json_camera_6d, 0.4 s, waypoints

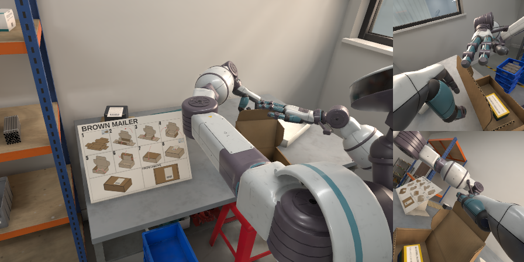R 343 -12 1219, -57 54 62, -69 -72 0, 35, tips 73 128 92, 38 177 119, 6 189 126. L 255 -51 1309, 1 98 22, -97 6 -23, 24, tips 22 -27 153, 22 -88 155, 8 -54 93. Base. Camera 800, 6 -86 -51
{"right": {"position": [0.343, -0.012, 1.219], "rotation": [-0.447, 0.427, -0.786, -0.689, -0.724, -0.001], "gripper": 0.035, "thumb": [0.073, 0.128, 0.092], "index": [0.038, 0.177, 0.119], "middle": [0.006, 0.189, 0.126]}, "left": {"position": [0.255, -0.051, 1.309], "rotation": [0.234, 0.208, -0.950, -0.972, 0.064, -0.225], "gripper": 0.024, "thumb": [0.022, -0.027, 0.153], "index": [0.022, -0.088, 0.155], "middle": [0.008, -0.054, 0.093]}, "base": [0.000, 0.000, 0.000]}

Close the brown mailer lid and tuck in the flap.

{"right": {"position": [0.341, 0.002, 1.235], "rotation": [-0.448, 0.427, -0.786, -0.687, -0.727, -0.004], "gripper": 0.035, "thumb": [0.073, 0.128, 0.092], "index": [0.038, 0.177, 0.119], "middle": [0.006, 0.189, 0.126]}, "left": {"position": [0.254, -0.050, 1.309], "rotation": [0.234, 0.209, -0.949, -0.972, 0.068, -0.224], "gripper": 0.024, "thumb": [0.022, -0.027, 0.153], "index": [0.022, -0.088, 0.155], "middle": [0.008, -0.055, 0.093]}, "base": [0.000, 0.000, 0.000]}
